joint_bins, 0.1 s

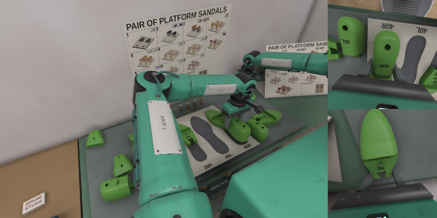R joints 86 55 -98 66 -90 68 12, 721 -514 29, 19 0 -98, -1 100 0, 55. L joints 97 -12 -104 83 -82 76 89, 461 -216 69, 0 0 -100, 7 100 0, 54. Torso joints 587. Base. Camera 84 257 614, 73 -28 -62, -42 -90 -8

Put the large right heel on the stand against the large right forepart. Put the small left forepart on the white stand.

128 128 128 128 128 128 128 105 128 128 128 128 128 128 128 101 128 128 128 128
